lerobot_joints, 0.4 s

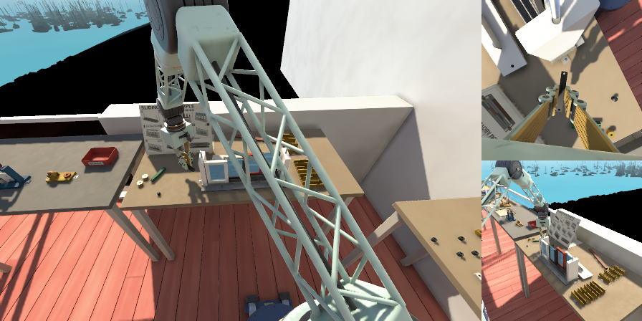R joints -31 51 88 0 40 161, 785 450 83, 1 0 -100, -76 65 0, 15. Torso joints 149. Base. Camera 62 204 783, 72 -5 -69, -7 -100 0
{"j1.pos": -30.8, "j2.pos": 51.3, "j3.pos": 87.9, "j4.pos": 0.0, "j5.pos": 40.4, "j6.pos": 161.1, "grip.pos": 8, "t1.pos": 148.6, "forward.pos": 0.0, "left.pos": 0.0, "turn_left.pos": 0.0}

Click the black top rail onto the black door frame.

{"j1.pos": -30.2, "j2.pos": 45.1, "j3.pos": 87.1, "j4.pos": -0.3, "j5.pos": 48.0, "j6.pos": 158.4, "grip.pos": 0, "t1.pos": 148.6, "forward.pos": 0.0, "left.pos": 0.0, "turn_left.pos": 0.0}
